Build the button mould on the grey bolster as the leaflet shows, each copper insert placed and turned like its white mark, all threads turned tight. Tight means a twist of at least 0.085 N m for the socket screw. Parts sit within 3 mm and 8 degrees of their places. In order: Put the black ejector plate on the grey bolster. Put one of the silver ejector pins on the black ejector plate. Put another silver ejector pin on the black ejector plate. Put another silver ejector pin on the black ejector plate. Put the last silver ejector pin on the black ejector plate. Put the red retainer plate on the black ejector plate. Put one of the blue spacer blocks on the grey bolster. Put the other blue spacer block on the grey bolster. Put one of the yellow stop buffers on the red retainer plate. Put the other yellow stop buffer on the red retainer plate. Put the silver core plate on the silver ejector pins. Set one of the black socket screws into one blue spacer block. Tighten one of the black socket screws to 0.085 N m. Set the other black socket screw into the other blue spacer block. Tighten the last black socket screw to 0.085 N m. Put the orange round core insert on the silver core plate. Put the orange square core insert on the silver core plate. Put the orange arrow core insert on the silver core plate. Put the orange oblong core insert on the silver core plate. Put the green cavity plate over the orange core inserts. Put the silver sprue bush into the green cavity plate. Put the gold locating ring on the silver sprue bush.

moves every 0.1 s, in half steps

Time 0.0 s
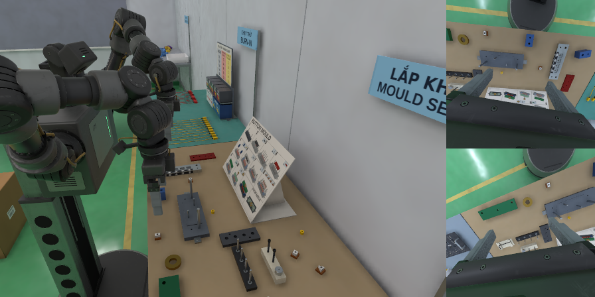C528 R457608388500600500487500599110e406529351 L447602476500600500487500599110e407514529

hold
E509497
E529490
E548483
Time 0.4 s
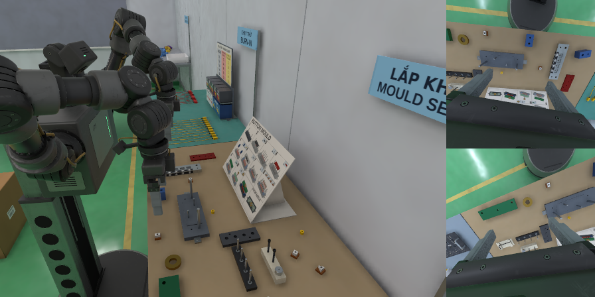C528 R457608388500600500487500599110e406529351 L447602476500600500487500599110e407514529

E552481
E537486
hold
hold
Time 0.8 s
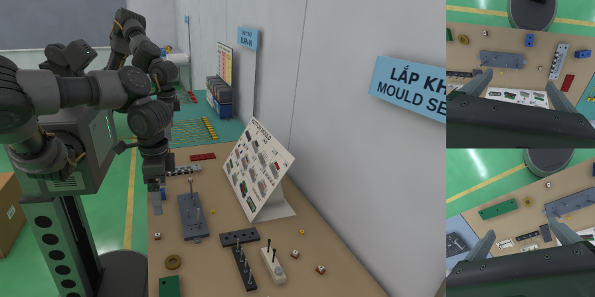C528 R457608388500600500487500599110e406529351 L447602476500600500487500599110e407514529

hold
hold
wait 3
R500494500 L500494500
R500486500e500486500 L500486500e500486500
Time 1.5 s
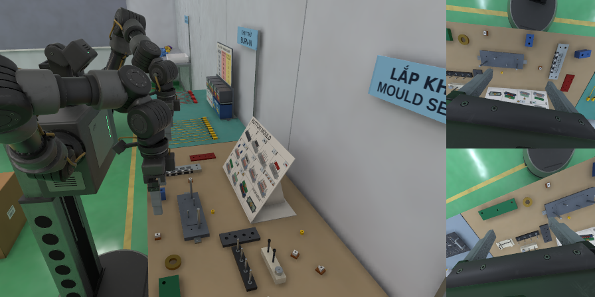C528 R457607388500600500487500599110e406528351 L447601476500600500487500599110e407513529

R500476500e502474500 L500476500e502474500
R500466502e502464498 L498468502e502464500
R498460502e500460500 L498460502e500460500
R498452500e498456502 L500450500e496456500
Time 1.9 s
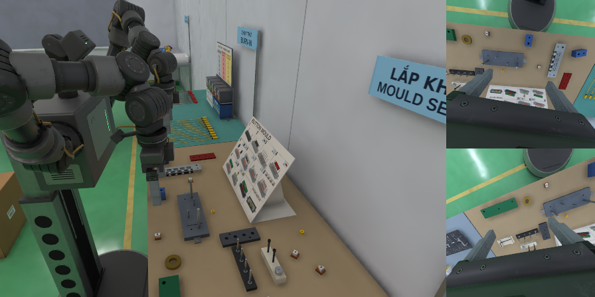C528 R457600388500600500487500599110e406521351 L447593476500600500487500599110e407507529

R500446500e496454504 L500446500e494456499
R500450500e498454504 L500450500e496456500
R500456500e500456500 L500458500e500458500
R500460500e502458500 L500460500e502458500
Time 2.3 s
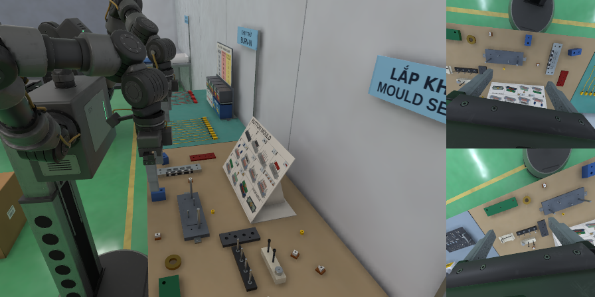C528 R457589388500600500487500599110e405512351 L447583476500600500487500599110e406497529

R502458500e502456500 L500458500e502456500
R500456500e500456500 L500456500e500456500
R498454502e500456500 L500454502e500456500
R498456502e500456500 L500456502e500456500
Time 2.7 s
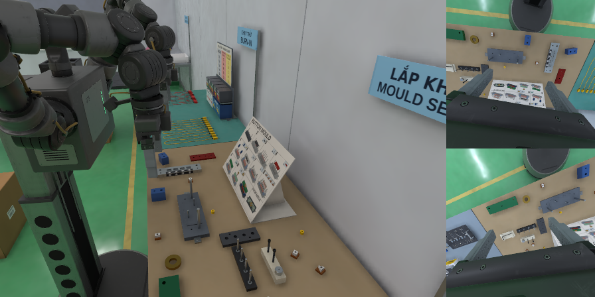C528 R457580388500600500487500599110e405503351 L447574476500600500487500599110e406488529

R500456500e500456500 L498456500e500456500
R500458500e502458500 L500460500e500458500
R500458500e500458500 L500458500e500458500
R500458500e500458500 L500458500e500458500
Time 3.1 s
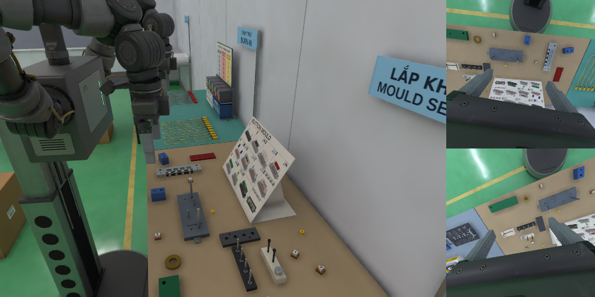C528 R457571388500600500487500599110e405494351 L447565476500600500487500599110e406479529

R500456500e500458500 L500456500e500458500
R500458500e500458500 L500458502e500458500
R500458502e500458500 L500458502e500458500
R500458502e500458500 L500458500e500458500
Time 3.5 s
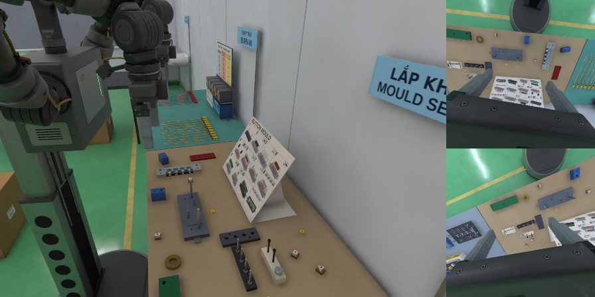C528 R457562388500600500487500599110e405485351 L447556476500600500487500599110e406470529

R500458500e500458500 L500458500e500458500
R500460500e500460500 L498460500e502458500
R500460500e500458500 L498460500e502458500
R500458500e500456500 L500458500e500456500
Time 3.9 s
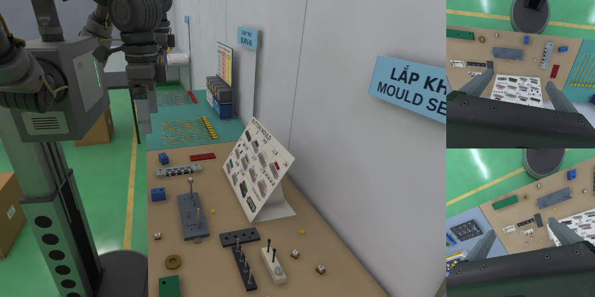C528 R457554388500600500487500599110e405476351 L447547475500600500487500599110e406462529

R500456500e500456500 L500456502e500456500
R500456502e500458498 L500458502e500458500
R500460502e502460498 L500462500e502458500
R498470500e505464495 L500470500e506462499
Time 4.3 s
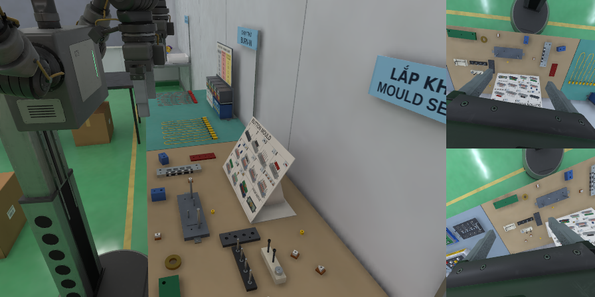C528 R457545388500600500487500599110e405467351 L447539476500600500487500599110e406453529

R500482500e502476496 L500480500e506474501
R500492500e502488498 L500490500e502488500
hold
R500496500
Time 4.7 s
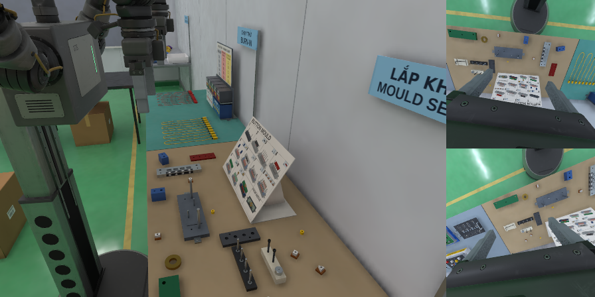C528 R457544388500600500487500599110e406464351 L447537476500600500487500599110e407449529

hold
hold
hold
B501500502
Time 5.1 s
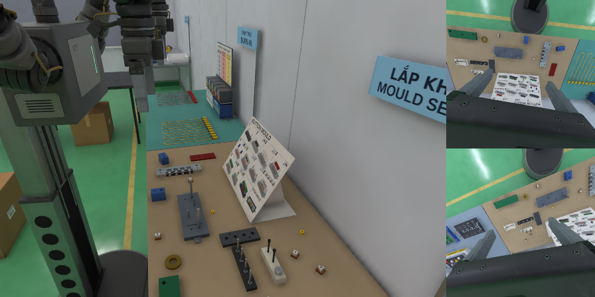C528 R457544388500600500487500599110e406464351 L447537476500600500487500599110e407449529

B504500510
B510500525
B516501540
R509502507 L509502507 B521501553
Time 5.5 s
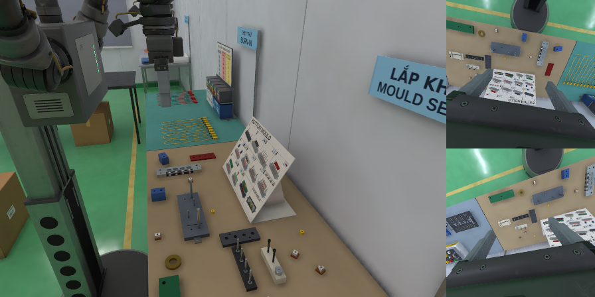C528 R468543398500600500479500598110e418464355 L450537484500600501478499598110e407449534

R510502510 B525501561
R506500508 B528502569
R501498504 L499500504 B529502573
L495498502 B529502571
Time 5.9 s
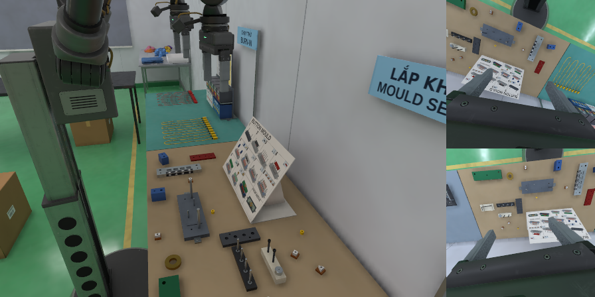C528 R494544428500600500459500591110e452464375 L459537509500600500459500591110e405449547

B527502565
B524501558
B519501547
B513501533
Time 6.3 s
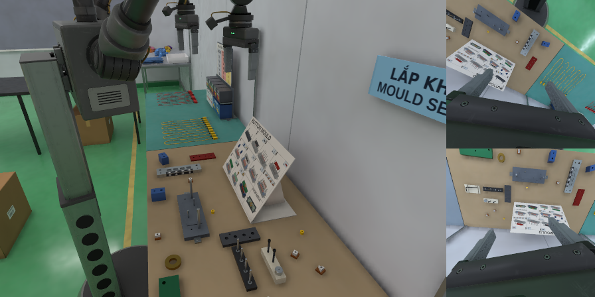C528 R509544455500600500445500583110e478464396 L461538528500600500445500583110e401449557

R495498492 B508500518
hold
R494498491 L497498491
hold
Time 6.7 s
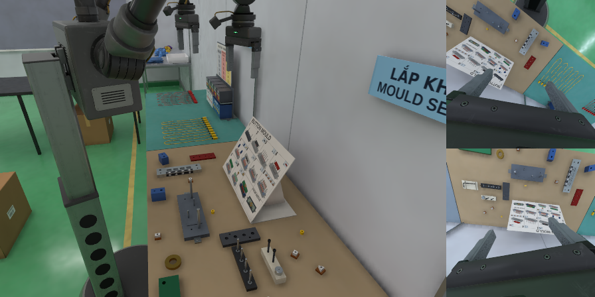C528 R510543456500600500443500582110e482464400 L461537529500600500443500582110e401449559

hold
L501500506
hold
hold
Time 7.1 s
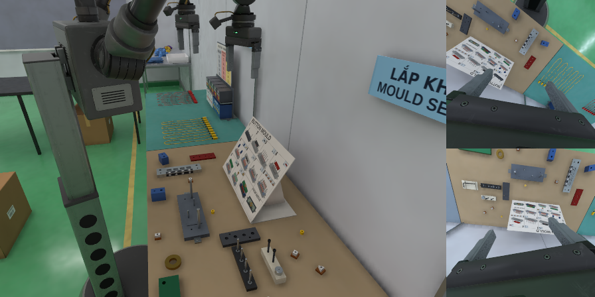C528 R510544457500600500443500582110e482464400 L461537530500600500443500582110e401449559

hold
hold
hold
hold
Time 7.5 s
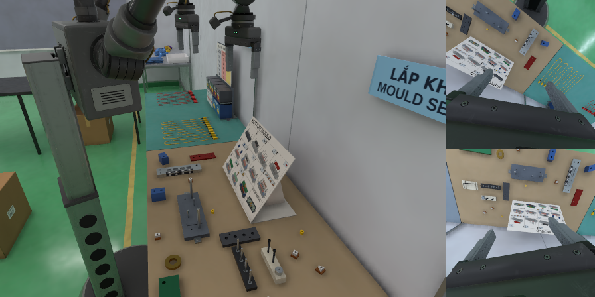C528 R510544456500600500443500582110e482464400 L461537529500600500443500582110e401449559

B500500504
B499500512
B498500521
B497500528
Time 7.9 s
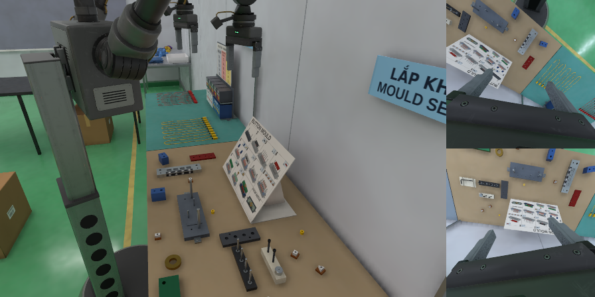C528 R511544462500600500440500580110e484464403 L459537533500600500440500580110e398449560

R498498503 B496500536
L498500503 B496500543
L497500503 B495500550
B494500557
